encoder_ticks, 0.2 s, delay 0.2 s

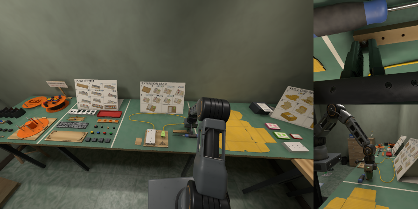R joints 16 46 96 0 38 -9, 526 -130 29, 0 0 -100, 11 99 0, 13. Torso joints 508. Base. Camera 24 162 745, 75 -4 -66, -6 -100 0
2226,2577,3141,2049,2477,1943,13,508,0,0,2048

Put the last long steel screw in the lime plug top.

2225,2582,3140,2048,2472,1945,0,508,0,0,2048
